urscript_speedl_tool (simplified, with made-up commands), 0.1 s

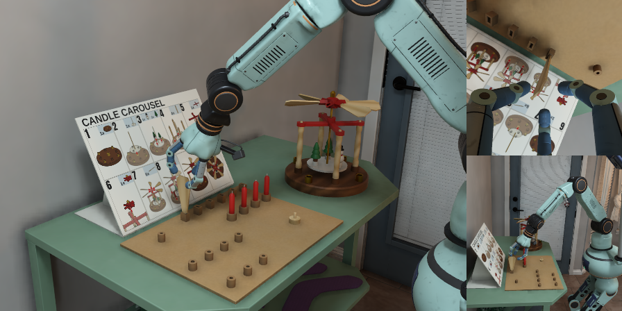R -101 474 1147, -35 88 32, -63 3 -78, 44, tips 0 -30 147, 25 15 146, -26 15 146. Base. Camera 1436, 1 35 94, 100 -2 0

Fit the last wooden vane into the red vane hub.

speedl(in_tool([-0.007, -0.001, 0.069, 0.00, 0.00, 0.00]), a=5)
rq_move(187)
set_thumb([0.000, 0.049, 0.000])
set_index([-0.041, -0.019, 0.001])
set_middle([0.031, -0.020, 0.001])
set_base([0.000, 0.000, 0.00])
